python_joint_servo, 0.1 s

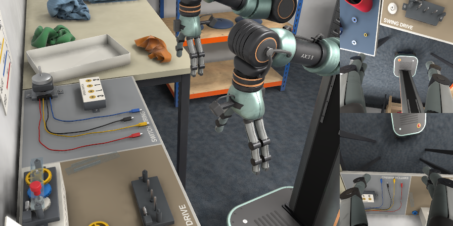R joints 1 -8 114 -9 -114 -88, 405 -207 217, 0 0 -100, 10 100 0, 114, tips 0 -66 146, 12 65 147, -12 65 147. L joints 18 -8 92 -8 -110 90, 505 189 217, 0 0 -100, 0 -100 0, 126, tips 0 75 145, 12 -74 147, -12 -74 147. Torso joints 916. Base. Camera 932 681 724, -39 -73 -56, -89 46 1
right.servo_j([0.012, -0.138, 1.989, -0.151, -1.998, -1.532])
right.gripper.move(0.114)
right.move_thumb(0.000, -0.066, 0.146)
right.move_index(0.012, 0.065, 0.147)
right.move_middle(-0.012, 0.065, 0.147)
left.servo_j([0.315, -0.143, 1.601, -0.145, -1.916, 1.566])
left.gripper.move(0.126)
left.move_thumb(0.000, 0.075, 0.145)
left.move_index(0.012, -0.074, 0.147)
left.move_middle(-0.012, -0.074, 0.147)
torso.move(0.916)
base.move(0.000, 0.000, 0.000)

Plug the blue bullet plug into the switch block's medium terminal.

right.servo_j([0.055, -0.070, 1.947, -0.079, -1.995, -1.195])
right.gripper.move(0.099)
right.move_thumb(0.000, -0.058, 0.145)
right.move_index(0.012, 0.055, 0.146)
right.move_middle(-0.012, 0.055, 0.146)
left.servo_j([0.315, -0.144, 1.601, -0.146, -1.916, 1.566])
